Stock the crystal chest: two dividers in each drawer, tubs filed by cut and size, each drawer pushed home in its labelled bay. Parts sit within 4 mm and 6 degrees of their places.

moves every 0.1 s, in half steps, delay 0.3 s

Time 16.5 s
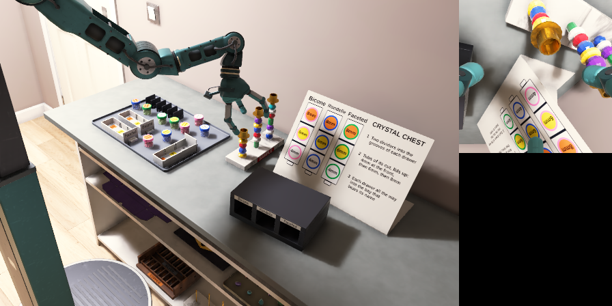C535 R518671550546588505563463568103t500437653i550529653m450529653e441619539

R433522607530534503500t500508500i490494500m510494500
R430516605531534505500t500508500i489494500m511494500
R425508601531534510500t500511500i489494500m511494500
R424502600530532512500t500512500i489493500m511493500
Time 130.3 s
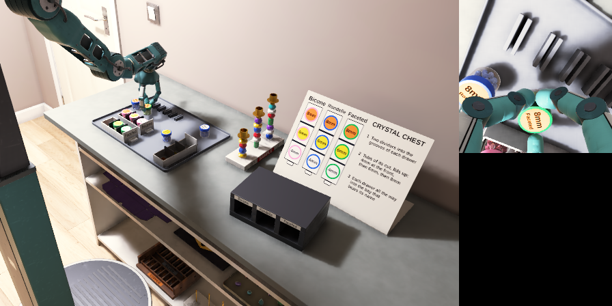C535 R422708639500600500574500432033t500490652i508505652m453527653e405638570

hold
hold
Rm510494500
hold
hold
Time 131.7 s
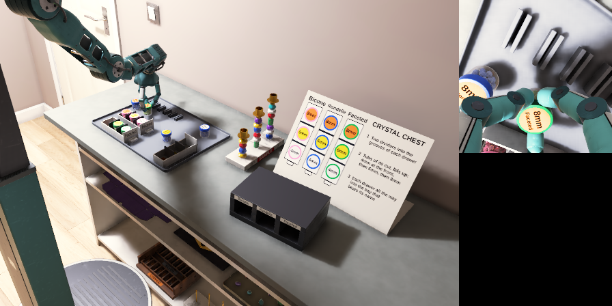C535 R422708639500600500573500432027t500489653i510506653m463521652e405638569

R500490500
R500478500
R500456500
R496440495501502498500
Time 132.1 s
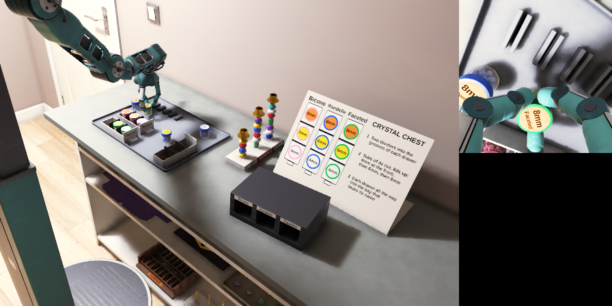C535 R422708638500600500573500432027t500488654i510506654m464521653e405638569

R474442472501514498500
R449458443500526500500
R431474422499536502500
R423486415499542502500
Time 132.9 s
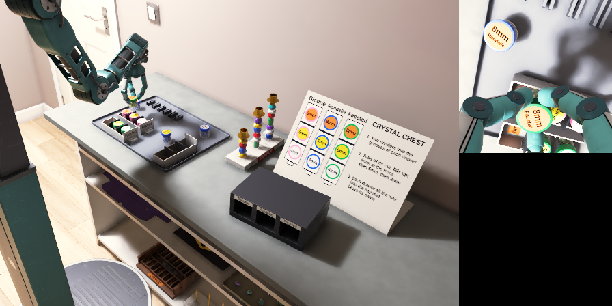C535 R407693622500600501552501414027t500488654i510506654m464521653e390653545

R471514469499516502500
R489520487
R497516496
R500506500498500499500
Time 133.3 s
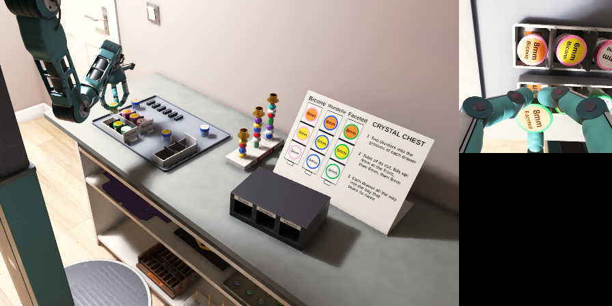C535 R396693610501600501533500405027t500488654i510506654m464521653e383657533

hold
R500498500500500500500
R500500500
R501506498
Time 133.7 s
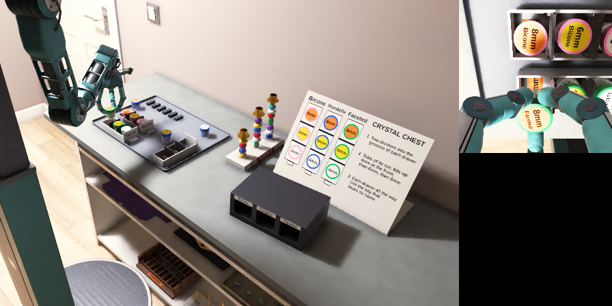C535 R394696608501600500530500404027t500488654i510506654m464521653e382657530

R499516497
R499526497
R499534497
R500534500
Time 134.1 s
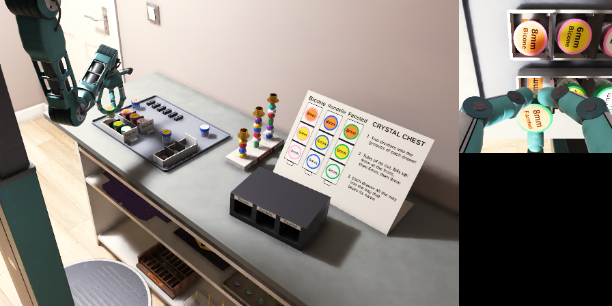C535 R394697608500600500530500404027t500488654i510506654m464521653e382657529

R500532500
R500522500
R500514500
R500506500
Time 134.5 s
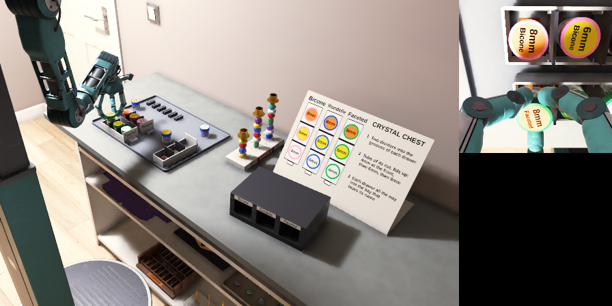C535 R394703608500600500530500404028t500488654i510506654m464521653e382657528

R500502500
hold
hold
Rt500496500i497498498m486508500
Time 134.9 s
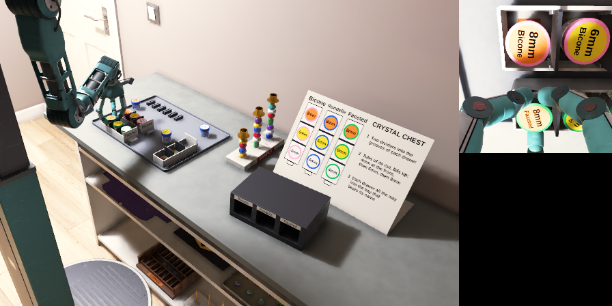C535 R394706608500600500530500404028t500488654i510506654m464521653e382657528

Rt500495500i496498496m482510500
Rt500494500i496497496m481511500
Rt500500499i499499499m491505499
Rt500503499i501501501m502499499
Rt500505500i502501502m507496500
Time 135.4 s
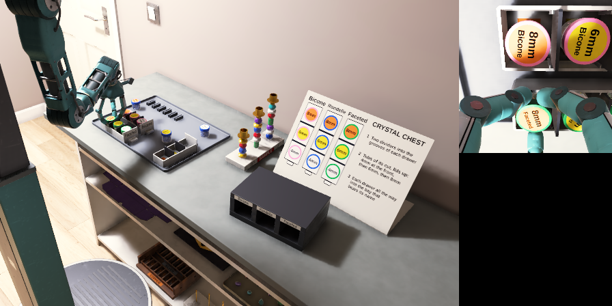C535 R394706608500600500530500404034t500485654i508505652m455526654e382657528

Rt500504500
Rt500503500i501501501m504498500
Rt500502499
hold
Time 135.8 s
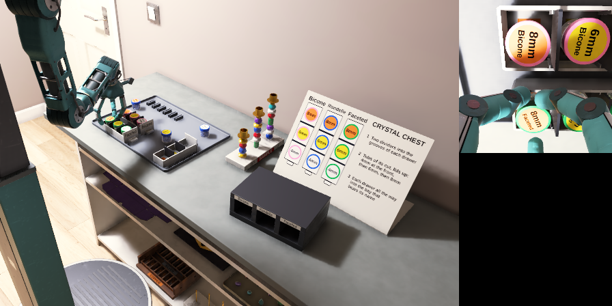C535 R394706608500600500530500404037t500487653i508505652m451528653e382657528

hold
R502492501
R504480505
R504464505
R502452501
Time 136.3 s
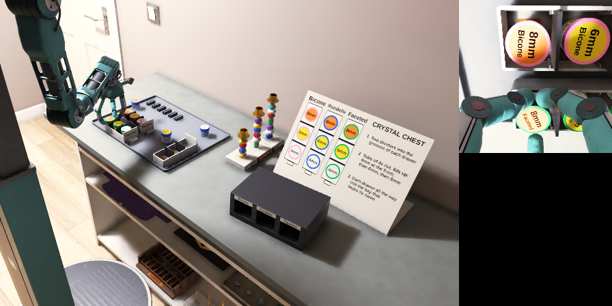C535 R394706608500600500530500405033t500489653i508505652m453527653e382657528

R500458500
R500470500
R500486500
hold
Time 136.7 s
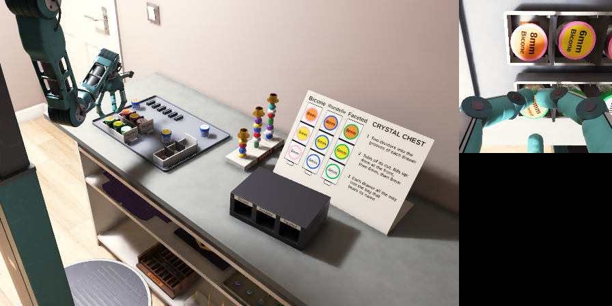C535 R395698608500600500530500405033t500489653i508505652m453527653e382657529

hold
Ri509505500m510494500
Ri508505499m512493502
Ri509505500m508496504
Ri511507501m508495503
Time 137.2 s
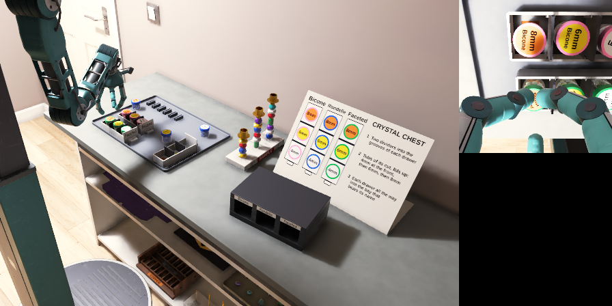C535 R395696608500600500530500404033t500489653i510506652m455526653e383657530

Ri513507502m510494502
Ri513507501m512493500
Ri513508501m513493499
Ri513508500m514492498
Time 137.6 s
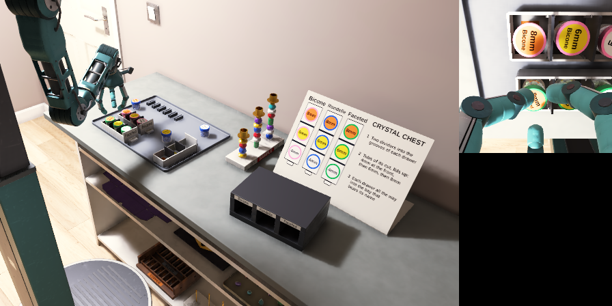C535 R395696608500600500530500404034t500489653i520512652m465520656e383657530

Ri514508500m513492498
Ri513507499m513492497
hold
hold
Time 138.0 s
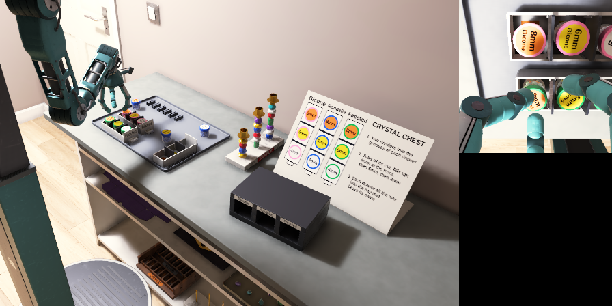C535 R395696608500600500530500404034t500489653i536521654m480512655e383657530

R510500499
R524500497
R548500494
R571502491
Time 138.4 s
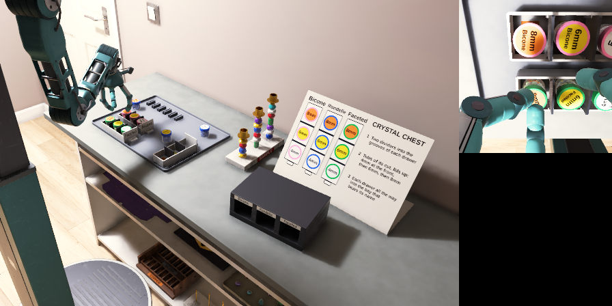C535 R395696608500600500530500405034t500489653i546527653m490506653e383657530

R594504485
R611504483
R620502483500500500500
R623502482
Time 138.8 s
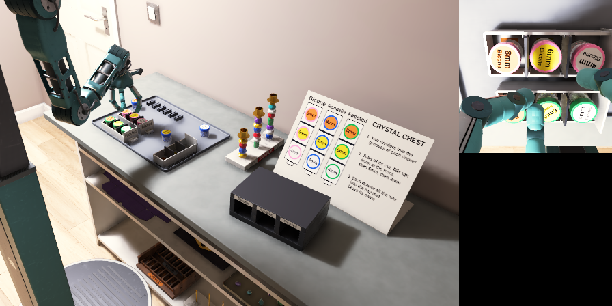C535 R409696606500600500530500405034t500489653i547527653m491505653e386657532

R623502482
R623504482
R623504482
R623502482
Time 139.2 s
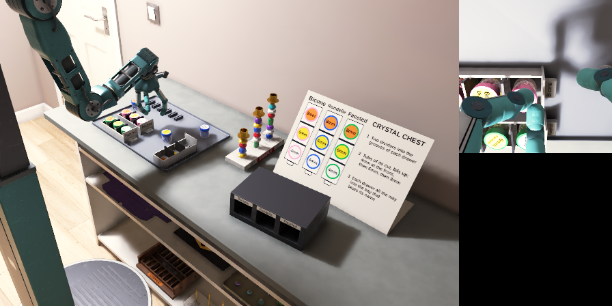C535 R431697603499600501530501405034t500489653i547527653m491505653e393655537

R622502484
R618504484
R598510487
R572516489
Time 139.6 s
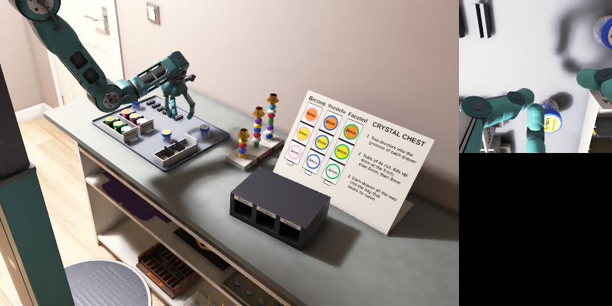C535 R457697599499600500530500405034t500489653i547527653m491505653e408650543

R538522493
R513524498
R500516500
hold
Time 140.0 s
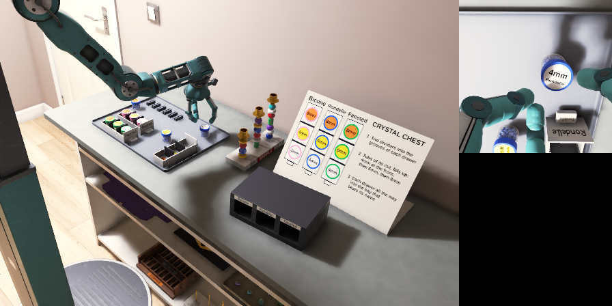C535 R476700597499600500530500405034t500489653i547527653m491505653e423641546

hold
R497508501
R497516501
R498522499
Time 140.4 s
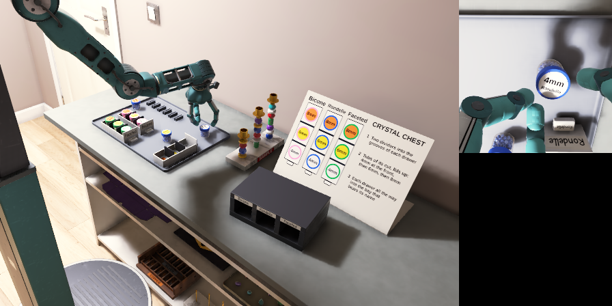C535 R476703597500600500530500405034t500489653i547527653m491505653e424640547

R503524499
R504518500
R505508498
hold
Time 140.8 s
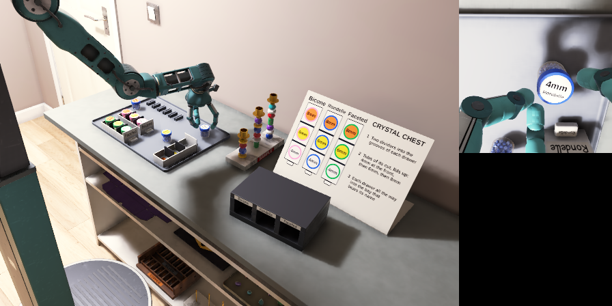C535 R476706597500600500530500405034t500489653i547527653m491505653e424640547

hold
R500500500
hold
hold
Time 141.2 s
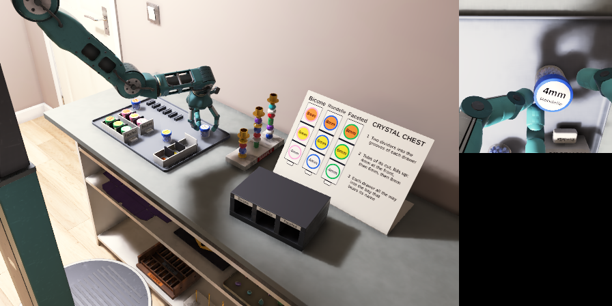C535 R477708596500600500530500405034t500489653i547527653m491505653e425640547

Ri490494500
hold
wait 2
Rt500501500i496498499
Ri494497499m501499499
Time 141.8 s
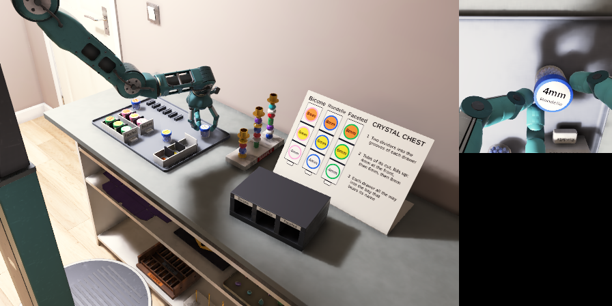C535 R477708596500600500530500405028t500489653i539522653m491505653e426639547

Rt500502500i493496499
Ri492495498
Rt500503499i491495498m502499499
Rt500503498i491495498m503498499
hold
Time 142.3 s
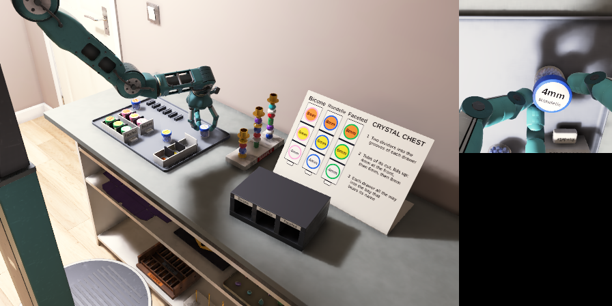C535 R477708596500600500530500405027t500490653i538522653m491505653e426639547

hold
R500490500
R500476500
R500456500
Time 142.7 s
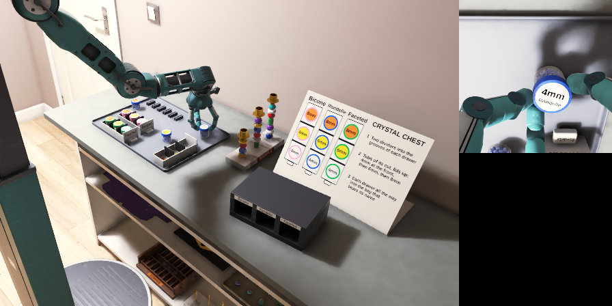C535 R477708596500600500530500405026t500490652i537522652m491505653e426639547

R496440495499504502500
R480444469499516502500
R461458438499530502500
R444472418500540500500
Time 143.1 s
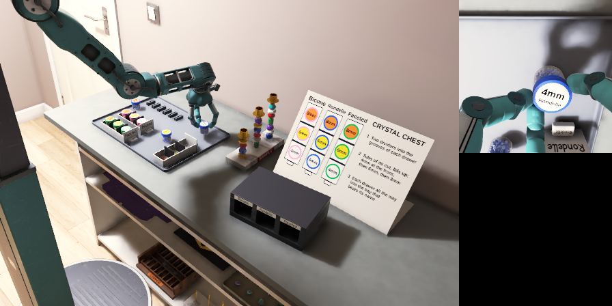C535 R477702596500600500530500404026t500490652i537522652m491505653e424641546

R442480414500544500500
R446490423499540502500
R460498440497532501500
R478508465497518501500
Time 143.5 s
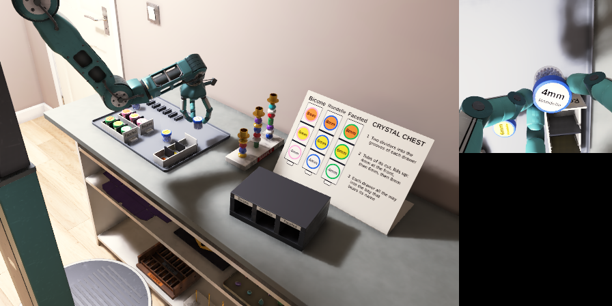C535 R470694586500600501512501401026t500490652i537522652m491505653e414648538

R490516485497508501500
R497514496
hold
hold
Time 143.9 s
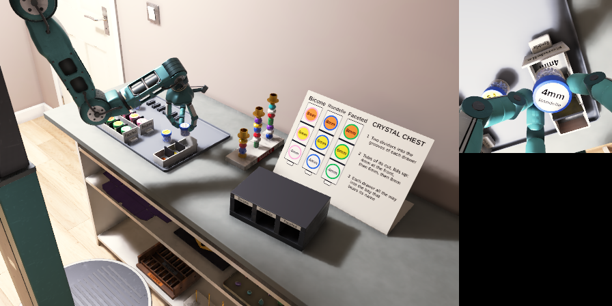C535 R461693573500600500488500401026t500490652i537522652m491505653e401654530

hold
R500510500
R502520501501500498500
R502532501
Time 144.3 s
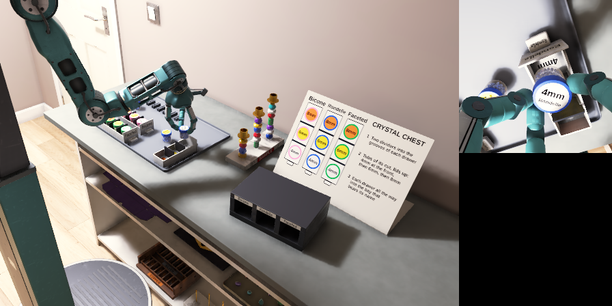C535 R461694573499600499488499401026t500490652i537522652m491505653e401654530

R500538500
R498540499
R498536499
R500526500
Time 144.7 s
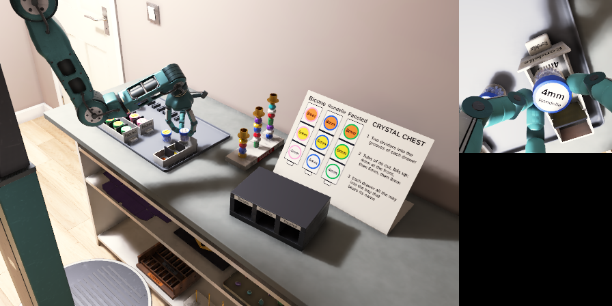C535 R461699573500600500488500401026t500490652i537522652m491505653e400655529

R500516500
hold
R500502500
hold
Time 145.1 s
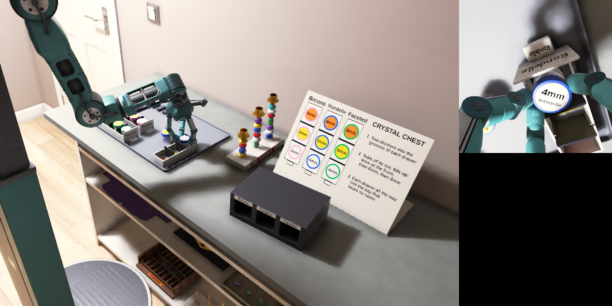C535 R461706573500600500488500401026t500490652i537522652m491505653e399655529

hold
Rt500500501i513507500m501500499
Ri517510499
Ri519511499
Rt500500499i508505499
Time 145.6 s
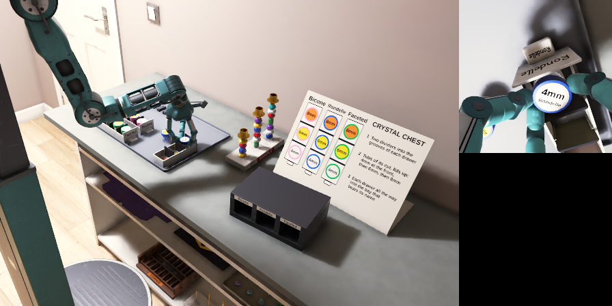C535 R461706573500600500488500401026t500490652i537522652m491505653e399655529

Rt500500499i497498500
Ri493496501m499500501
Ri494496501
hold
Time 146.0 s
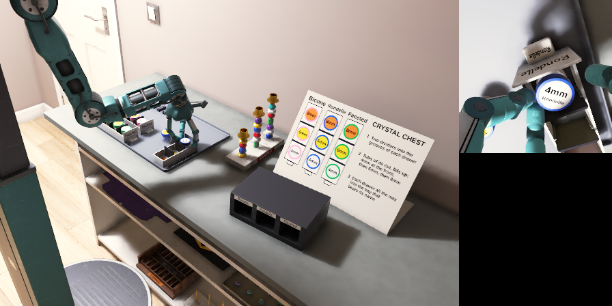C535 R461706573500600500488500401039t500490653i555531652m492505652e399655529

Ri498499500
hold
hold
R497490501
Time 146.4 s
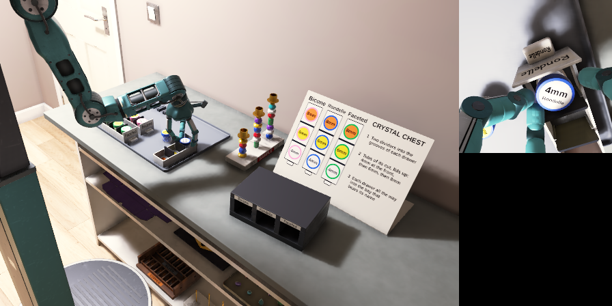C535 R461706573500600500488500401034t500490652i547527653m491505653e399655529

R493476505
R484462512502496501500
R470456522502492501500
R444468540500486500500
R421486558499482502500
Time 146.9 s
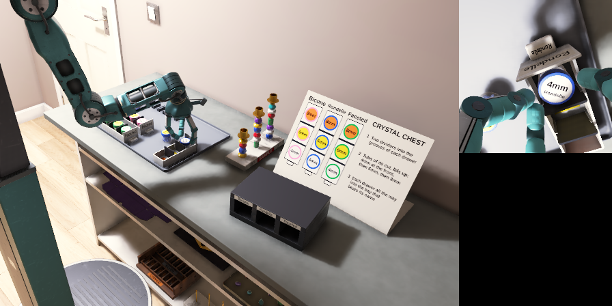C535 R460703573500600500488500401034t500490652i547527652m491505653e398655529

R420504557499482502500
R437514545500486500500
R466522525502492501500
R489524508
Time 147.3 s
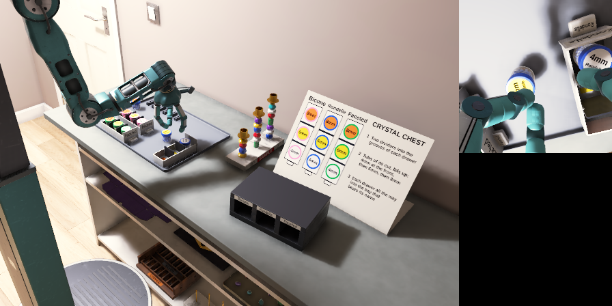C535 R446698584500600500500500400034t500490652i547527652m491505653e393656530

R500516500
R501506498500500500500
hold
hold
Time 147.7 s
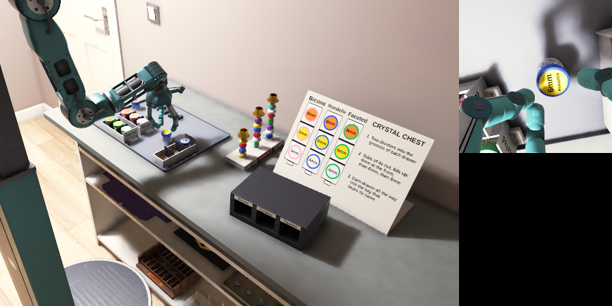C535 R441702587500600500504500400034t500490652i547527652m491505653e391656529

R499508502
R499518502
R497526501
R500526500
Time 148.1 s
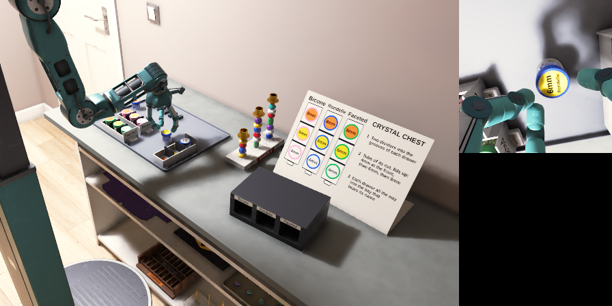C535 R441702587500600500504500400034t500490652i547527652m491505653e391656529

R504518497
R505508498
hold
hold
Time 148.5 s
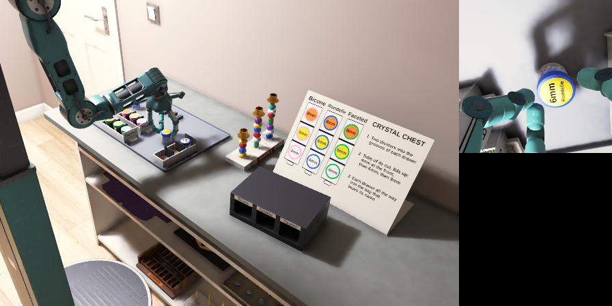C535 R441707587500600500504500400034t500490652i547527652m491505653e390657529

R501500498
hold
Ri492495500
Ri490494500
hold
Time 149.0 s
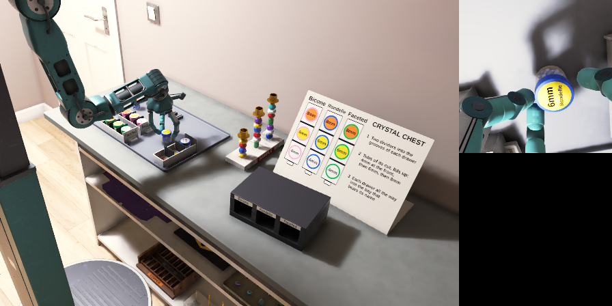C535 R442708587500600500504500400034t500490652i547527652m491505653e391657529

hold
Ri495497500
Ri493496499m501500499
Ri491495499
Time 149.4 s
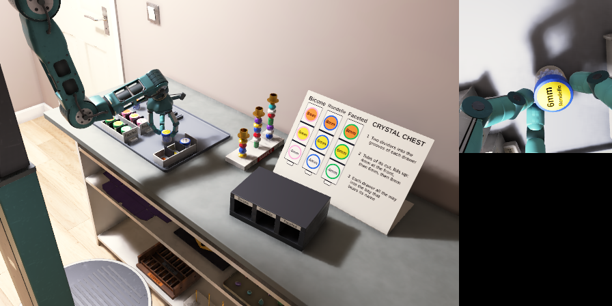C535 R442708587500600500504500400028t500490652i539523653m491505653e391657529

Rt500501500i491495499m501499498
Ri490494498
Rt500502500i490494498m502499498
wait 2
R500488500
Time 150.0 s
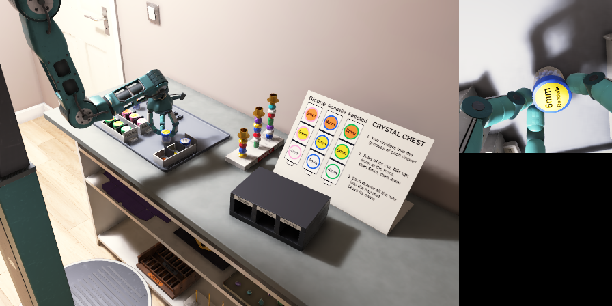C535 R442708587500600500504500400027t500489653i537521653m490506652e391657529

R500472500
R502446496
R507430483500506500500
R527442446498518499500
R544468410497530501500
